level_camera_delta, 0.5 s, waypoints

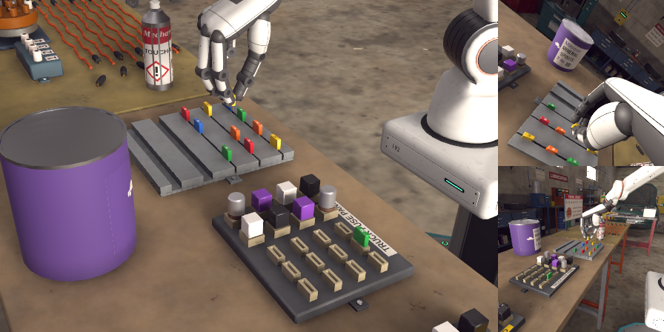R -22 446 985, -6 100 -2, -87 -6 -49, 1, tips 21 55 176, 34 78 178, 9 76 178, -14 58 82, -31 58 74. Base. Camera 532, 1 52 85, 100 -2 0

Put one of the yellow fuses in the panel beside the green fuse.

R570496377499498499499t503526489i497486494m499487494r499502498l500501498 B500500500
